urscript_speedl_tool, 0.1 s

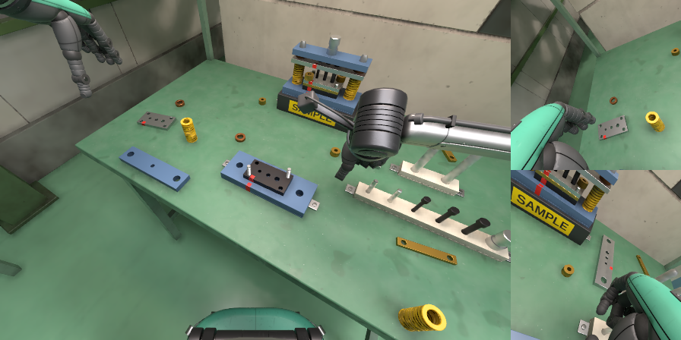R 197 358 286, -1 100 1, 65 0 76, 15, tips 17 26 107, 17 66 108, 6 44 74, -10 41 66, -21 39 59. L -282 197 380, 0 100 -1, 0 -1 -100, 96, tips 15 12 123, 21 -106 124, 4 -106 125, -13 -107 122, -28 -104 102. Base. Head 0 44. Camera 458, 0 79 62, 100 0 0

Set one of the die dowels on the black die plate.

speedl(in_tool([-0.117, 0.082, -0.011, 0.00, -0.04, 0.12]), a=5) # right
rq_move(223) # right
set_thumb([0.000, -0.012, 0.020]) # right
set_index([-0.010, 0.039, 0.020]) # right
set_middle([0.000, 0.000, 0.000]) # right
set_ring([0.000, -0.011, 0.002]) # right
set_little([0.000, 0.000, 0.000]) # right
speedl(in_tool([0.000, 0.000, 0.000, 0.00, 0.00, 0.00]), a=5) # left
rq_move(0) # left
set_thumb([0.000, 0.000, 0.000]) # left
set_index([0.000, 0.000, 0.000]) # left
set_middle([0.000, 0.000, 0.000]) # left
set_ring([0.000, 0.000, 0.000]) # left
set_little([0.000, 0.000, 0.000]) # left
set_base([0.000, 0.000, 0.00])
set_head([0.00, 0.00])
